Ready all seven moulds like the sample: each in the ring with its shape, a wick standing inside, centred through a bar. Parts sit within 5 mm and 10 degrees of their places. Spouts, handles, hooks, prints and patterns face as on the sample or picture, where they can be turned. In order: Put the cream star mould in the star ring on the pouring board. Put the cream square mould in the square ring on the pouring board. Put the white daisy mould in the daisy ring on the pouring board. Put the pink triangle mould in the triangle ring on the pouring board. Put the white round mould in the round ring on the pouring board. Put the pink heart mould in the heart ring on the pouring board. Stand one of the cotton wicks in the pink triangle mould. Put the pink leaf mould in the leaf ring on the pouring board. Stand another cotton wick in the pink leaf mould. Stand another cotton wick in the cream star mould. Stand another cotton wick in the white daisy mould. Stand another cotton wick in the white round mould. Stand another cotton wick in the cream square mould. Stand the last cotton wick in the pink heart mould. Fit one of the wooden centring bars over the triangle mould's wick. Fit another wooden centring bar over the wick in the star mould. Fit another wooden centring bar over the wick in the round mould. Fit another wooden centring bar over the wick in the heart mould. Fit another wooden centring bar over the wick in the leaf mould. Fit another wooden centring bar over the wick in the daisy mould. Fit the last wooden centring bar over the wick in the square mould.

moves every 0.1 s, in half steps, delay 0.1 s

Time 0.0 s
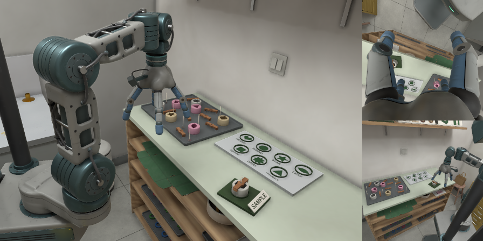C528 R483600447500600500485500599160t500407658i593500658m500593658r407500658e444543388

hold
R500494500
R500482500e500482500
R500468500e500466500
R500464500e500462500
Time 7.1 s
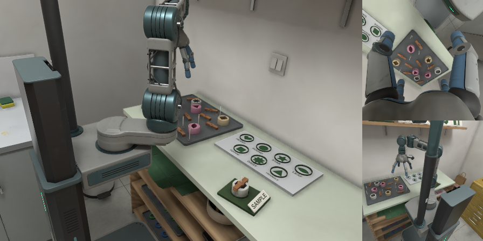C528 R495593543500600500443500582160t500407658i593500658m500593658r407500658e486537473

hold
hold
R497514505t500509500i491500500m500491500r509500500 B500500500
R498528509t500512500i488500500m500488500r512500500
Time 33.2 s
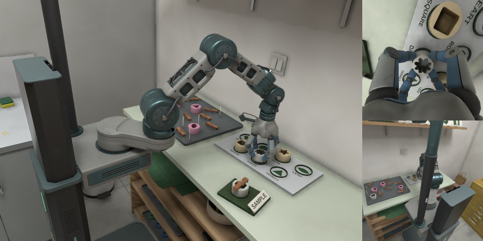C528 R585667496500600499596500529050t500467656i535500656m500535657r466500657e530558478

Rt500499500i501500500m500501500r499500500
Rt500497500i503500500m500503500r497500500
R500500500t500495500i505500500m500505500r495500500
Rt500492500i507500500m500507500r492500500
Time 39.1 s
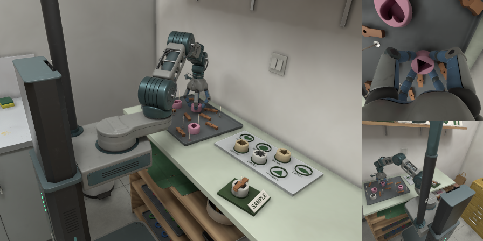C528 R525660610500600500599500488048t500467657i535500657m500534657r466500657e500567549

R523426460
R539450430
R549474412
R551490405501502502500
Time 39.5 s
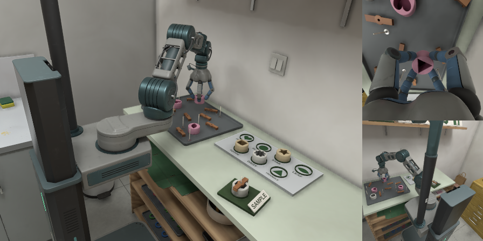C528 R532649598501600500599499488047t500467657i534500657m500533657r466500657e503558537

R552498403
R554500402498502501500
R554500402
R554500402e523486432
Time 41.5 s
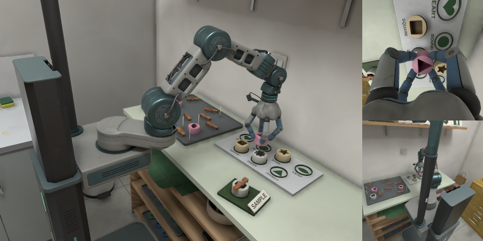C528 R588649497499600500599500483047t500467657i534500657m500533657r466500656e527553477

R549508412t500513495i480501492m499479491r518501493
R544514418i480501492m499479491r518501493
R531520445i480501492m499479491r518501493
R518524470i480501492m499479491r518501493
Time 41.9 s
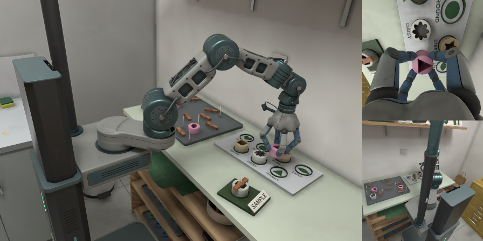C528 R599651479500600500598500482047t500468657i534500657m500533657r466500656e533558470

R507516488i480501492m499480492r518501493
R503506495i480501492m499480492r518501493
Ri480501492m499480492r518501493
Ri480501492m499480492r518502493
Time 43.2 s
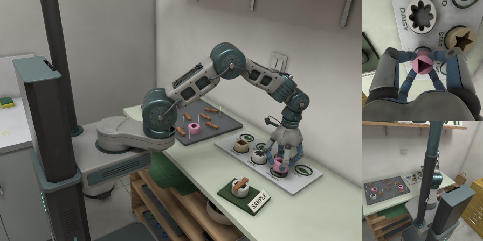C528 R600664476500600499598500482047t500468657i534500657m500533657r466500656e538564470

R501514502t500503499i495501499m500495499r505500499
Rt500499500i501500500m500501500r499500500
Rt500497500i503500500m500503500r497500500
Rt500496500i505500500m500504500r495500500
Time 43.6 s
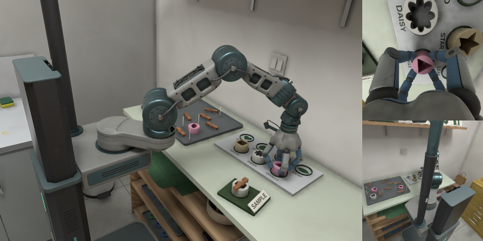C528 R600666477500600500598500482052t500465657i537500657m500536658r464500657e538564470

Rt500491500i509500500m500509499r491500500
Rt500491500i507500500r493500500
Rt500495500i503500500m500505500r496500500
hold
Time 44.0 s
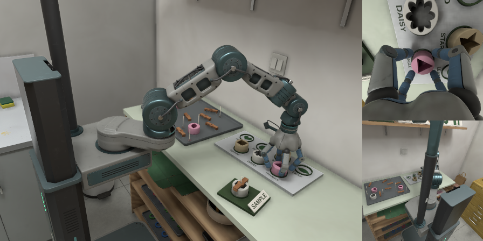C528 R600667477500600500598500482069t500456657i544500657m500544658r457500657e538565470

R500498500
hold
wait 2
R500480500
R498456501t500499500i501500500m500501500r499500500
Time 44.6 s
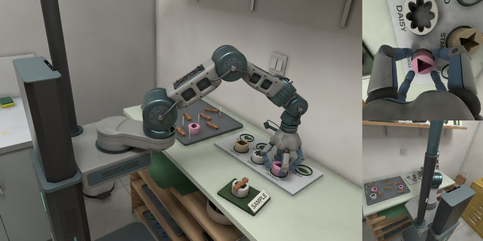C528 R600665477500600500598500482069t500456657i544500657m500544658r457500657e538564470

R493430506
R484420515501498502500
R464438540
R442464565500496500500e454462520
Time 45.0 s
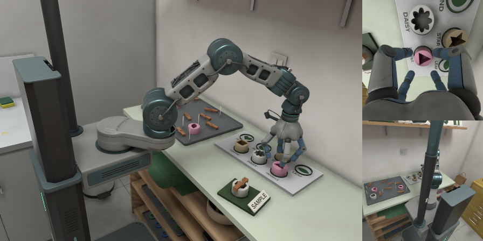C528 R596651480500600500599500483071t500455657i544500657m500545658r456500657e531556471

R431486582500496500500
R427494583500494500500
R427500583501494502500
R427500583501494502500
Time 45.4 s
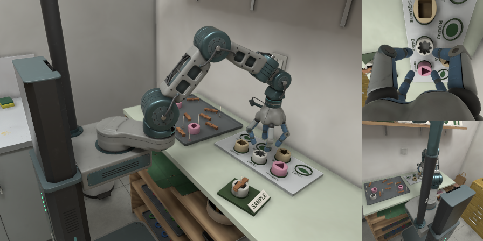C528 R583649495501600500599499487071t500455657i544500657m500545658r456500657e521549477

R427500583501494502500
R427500583501494502500
R427500583501494502500
R429500582500494500500
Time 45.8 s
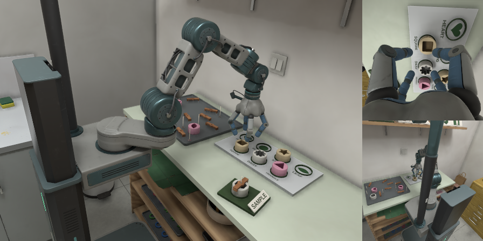C528 R565649515500600500600500491071t500455657i544500657m500545658r456500657e513545484

R427500583500494500500
R427500583501494502500
R427500583501494502500e476496530
R427498583501494502500
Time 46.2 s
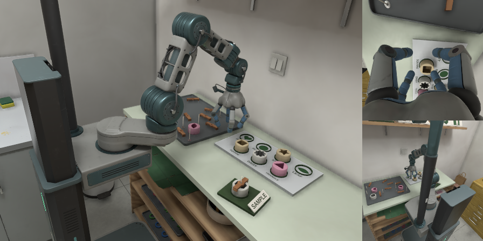C528 R550649532500600500600500495071t500455657i544500657m500545658r456500657e506543492

R427498583500494500500
R427500585500494500500
R427502583501494502500
R428500580502494501500
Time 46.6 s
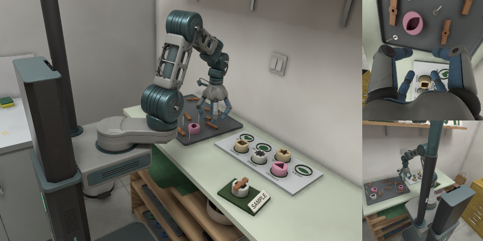C528 R536649548500600499600500499071t500455657i544500657m500545658r456500657e501542501

R426498581502494499500
R427498583500494500500
R427500583501494502500
R429500582501494502500
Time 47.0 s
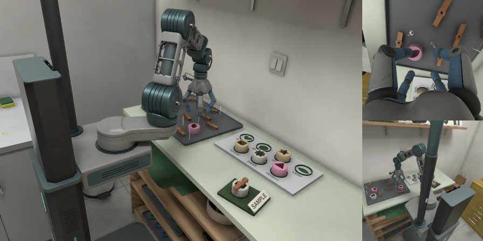C528 R519649567500600500600500504071t500455657i544500657m500545658r456500657e496543512

R427500583500494500500
R427500583500494500500
R427500583502494499500
R429500582502494499500
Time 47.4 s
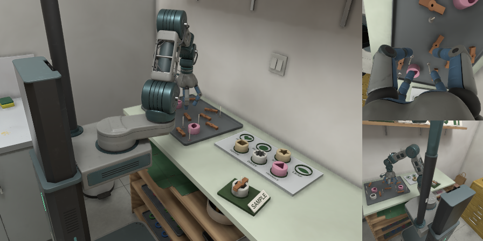C528 R505649582500600499600500508071t500455657i544500657m500545658r456500657e490545525

R427500583500494500500e472524559
R427500583501494502500e472526559
R428500580
R428502580502496499500
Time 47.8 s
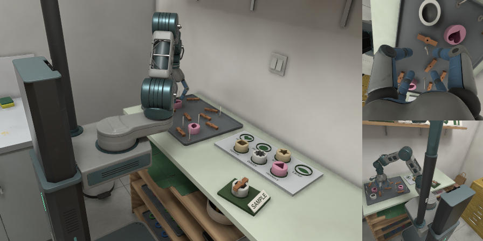C528 R489649600500600500599500512071t500455657i544500657m500545658r456500657e483551538

R433510577502496499500
R442516565
R461522545
R476524526
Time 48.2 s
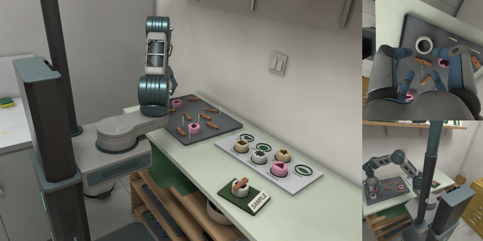C528 R476651615500600500599500513071t500455657i544500657m500545658r456500657e476556550

R493516511
R497508503500498500500
hold
hold
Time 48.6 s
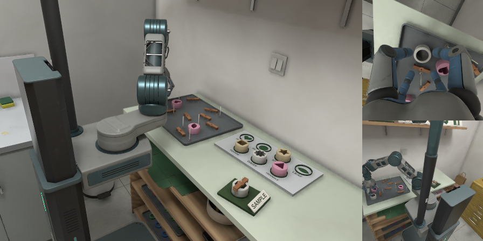C528 R474654617500600500599500514071t500455657i544500657m500545658r456500657e475558552

hold
R501518498
R501538498
R500554500
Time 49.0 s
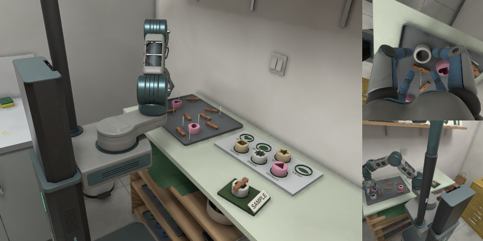C528 R474658617500600500599500514071t500455657i544500657m500545658r456500657e475559553

R500556500t500505500i495500500m500495500r504500500
R500546500
R500530500t500505500i495500500m500495500r504500500
R500514500t500504500i495500500m500494500r504500500
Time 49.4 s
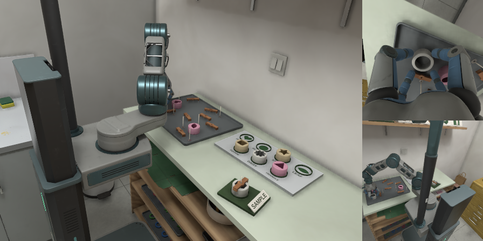C528 R474667617500600500599500514063t500459657i540500657m500541658r459500657e475563557

Rt500504500i495500500m500495500r504500500
Rt500504500i495500500m500495500r504500500
Rt500499500i501500500m500499500r504500500
Rt500501500i498500499m500498499r501500500
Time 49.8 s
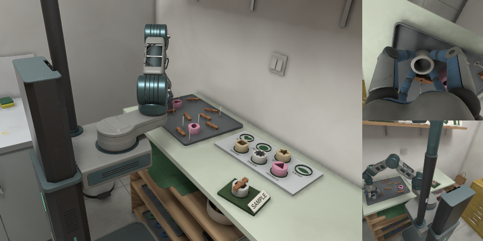C528 R474668617500600500599500514056t500462657i538500658m500537658r463500657e475563557

Rt500506498i490500497m500490497r508500498
R500496500t500511497i482500495m500482494r515500495
R500482500t500513496i479500493m500478492r520500493
R500460500
R500434500t500512496m500480492
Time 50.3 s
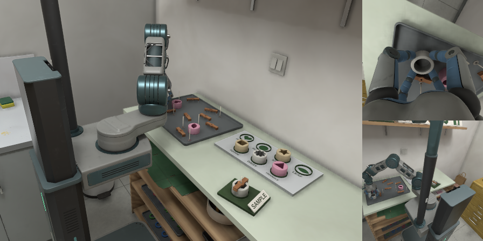C528 R474666617500600500599500514051t500465657i535500657m500534657r465500657e475562555

R503414497r518500493
R518408484
R539416469
R565448451
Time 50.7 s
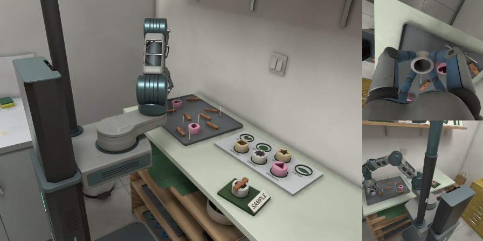C528 R478646614500600500599500514049t500466657i534500657m500534657r466500657e477553547

R579482436
R587500430e549486441
R587500430500500500500
R587500430
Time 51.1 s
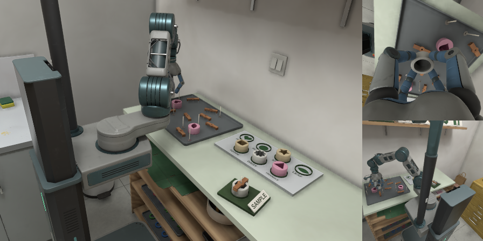C528 R493644602500600500599500514049t500466657i534500657m500533657r466500656e486549535

R586500430
R587500430
R589498429
R587500430
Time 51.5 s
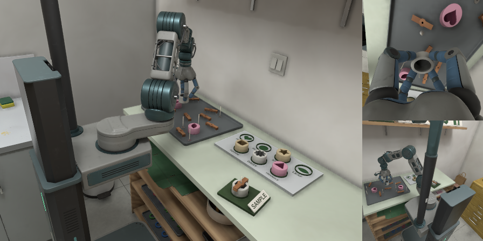C528 R512644587500600500599500514049t500466657i534500657m500533657r466500656e494547523

R586500430
R587500430
R587500430
R587500430
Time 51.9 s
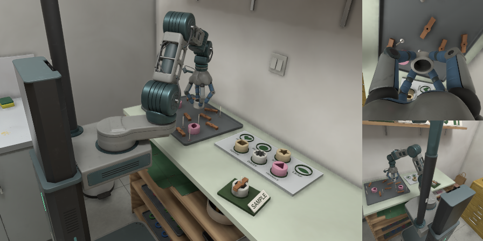C528 R530644572500600500599500514049t500466657i534500657m500533657r466500656e502546514

R587498430
R587498430
R587500430
R588500432
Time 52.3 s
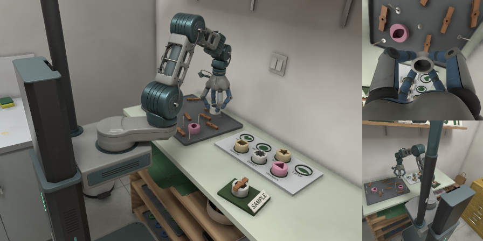C528 R551644556500600500599500514049t500466657i534500657m500533657r466500656e509547507

R586500432
R587500430e542518466
R587500430
R587500430
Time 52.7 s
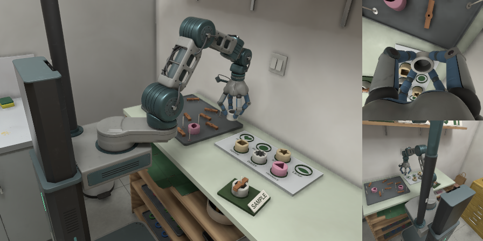C528 R568644543499600500599501514048t500466657i534500657m500533657r466500656e518550500

R586500430i481500492m499482493
R586502432
R586508430
R576522440
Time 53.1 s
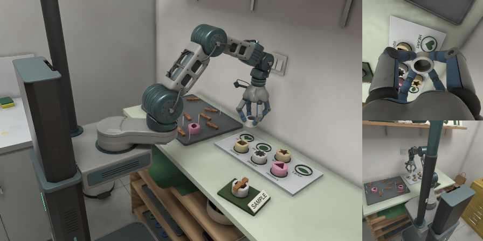C528 R586645528499600500599501514049t500466657i533500657m500534657r466500656e528556495

R559536453
R534542473m499482493
R512538492m499482493
R501522502m499482493
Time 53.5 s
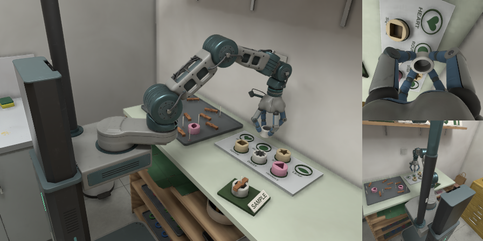C528 R597652520499600500599501514049t500466657i533500657m500534657r466500656e535562494

R499508502m499482493
R500500500m498482493
Rm498482493
Rm498482493
Rm498482493
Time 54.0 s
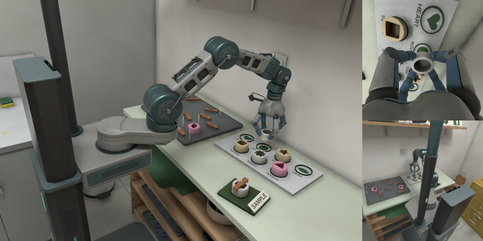C528 R597654520500600500599500514049t500466657i533500657m500534657r466500656e535563494

R498502501m498482493
R498518501m498482493
R498536501m498482493
R498548501m498482493
R498548501m498482493
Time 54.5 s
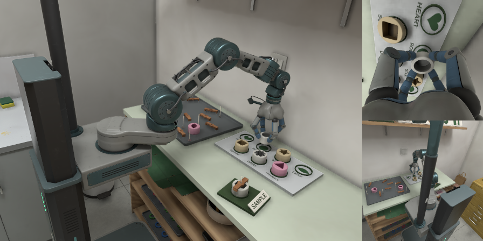C528 R596661520499600500599500514049t500466657i533500657m500534657r466500656e536565495

R498538501m498482493
R500526500t500508497i486500494m498486495r513500495
R500512500t500503500i495500499m499495499r504500499
Rt500499500i501500500m500501500r499500500
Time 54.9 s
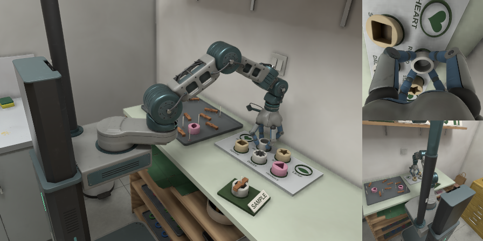C528 R596667520500600500599500514049t500466657i534500657m500534657r466500657e538567495

Rt500497500i503500500m500503500r497500500
Rt500495500i504500500m500505500r495500500
Rt500492500i508500500m500508500r492500500
hold
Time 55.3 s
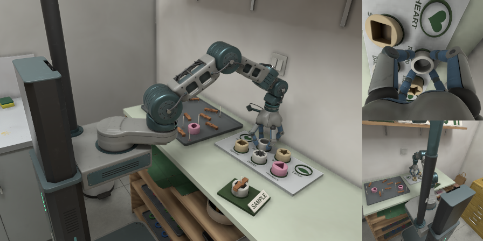C528 R596667520500600500599500514064t500458657i541500657m500541657r458500657e538567495

Rt500497500r496500500
hold
hold
R500480500
R499456502t500499500i501500500m500501500
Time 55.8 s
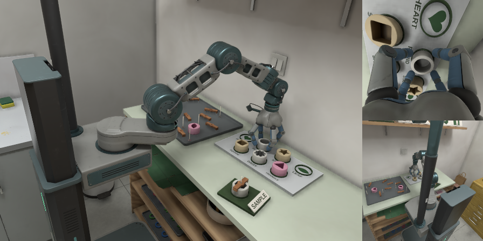C528 R596666520500600500599500514068t500457657i544500657m500544657r456500657e537567495

R493430506
R484418517e471466494
R462434541
R440464564
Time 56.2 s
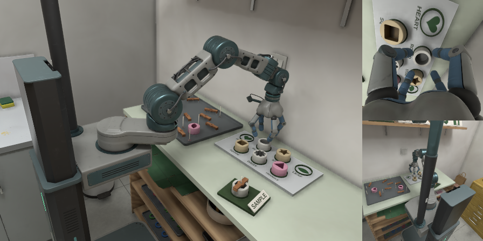C528 R594652523500600500599500514070t500456657i544500657m500545657r456500657e531560495

R428488580
R425496583
R424500581
R425500583
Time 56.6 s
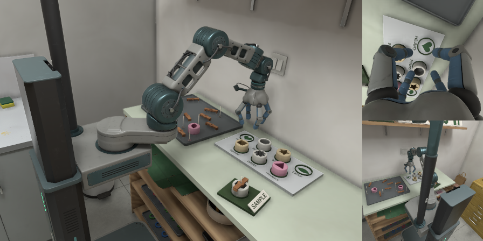C528 R577649541500600500599500514070t500456657i545500657m500545657r456500657e523554503

R425500583
R423500584
R424500581
R424500581e470500538
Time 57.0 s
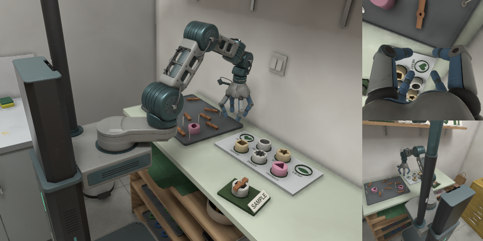C528 R560649559500600500599500514070t500456657i545500657m500545657r456500657e515552512

R424500581
R424500581
R423500584
R425500583
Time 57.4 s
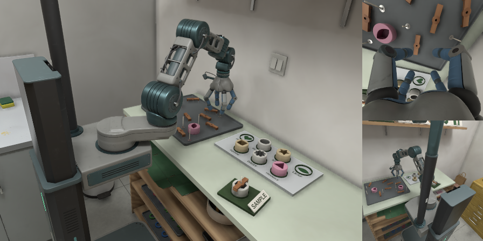C528 R544649576500600500599500514070t500456657i545500657m500545657r456500657e509552522

R426500581
R424500581
R424500581
R424498581
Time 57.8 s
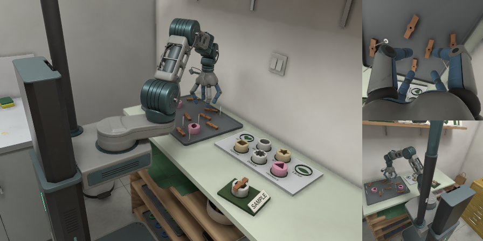C528 R530649591500600500599500514070t500456657i545500657m500545657r456500657e501554533

R426500581
R424500581
R424502581
R426502581e463532557
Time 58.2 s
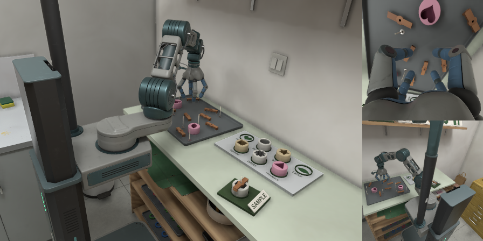C528 R514649608500600500599500514070t500456657i545500657m500545657r456500657e493558546

R431508575e465534557
R439516567e467536552
R458522546
R478526525
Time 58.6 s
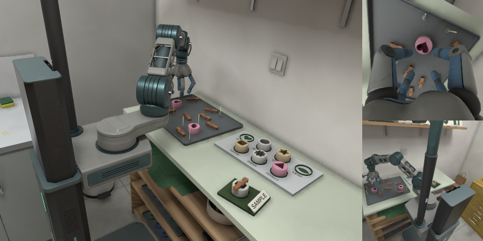C528 R500651623500600500599500514070t500456657i545500657m500545657r456500657e486566556

R492518509
hold
R498502501
hold
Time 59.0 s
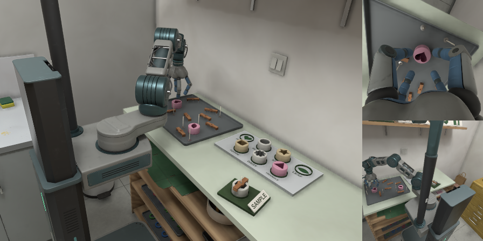C528 R498654625500600500599500514070t500456657i545500657m500545657r456500657e486567558

hold
hold
R499516498
R501534498
R502550499
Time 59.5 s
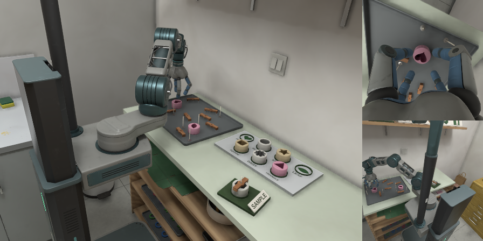C528 R498658625500600500599500514070t500456657i545500657m500545657r456500657e486568558

R500554500t500504500i495500500m500495500r504500500
R500548500
R500532500t500504500m500495500
R500514500t500504500i495500500m500495500r504500500
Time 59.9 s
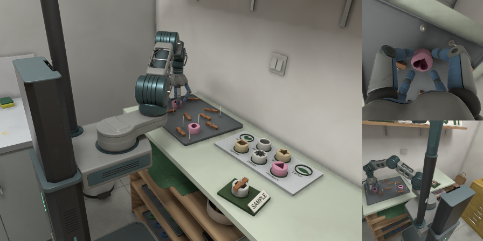C528 R498667625500600500599500514063t500459657i541500657m500541657r459500657e486572561

Rt500504500m500495500
Rt500504500i495500500m500495500r504500500
Rt500501500i496500500m500495500
Rt500499500i499500500m500501500r499500500
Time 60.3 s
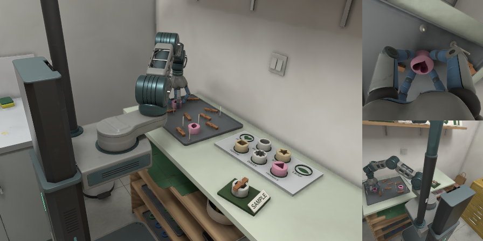C528 R498668625500600500599500514056t500462657i536500658m500537658r461500657e486572561

Rt500504499i493500498m500492498r506500499
R500498500t500510497i486500495m500485495r514500496
R500482500t500514496i480500492m500479492r520500493
R500460500
R501432498r519500493
R506416492500498500500t500511496
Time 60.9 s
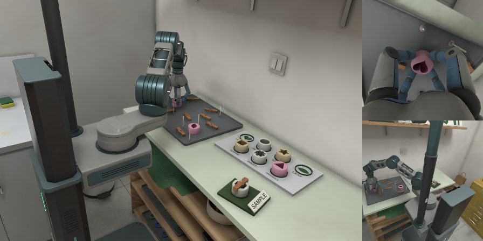C528 R498663625500600500599500514050t500465657i534500657m500534657r464500657e486569559

R529426470500490500500
R553452446498482501500
R564476435498472501500
R560490436500466500500
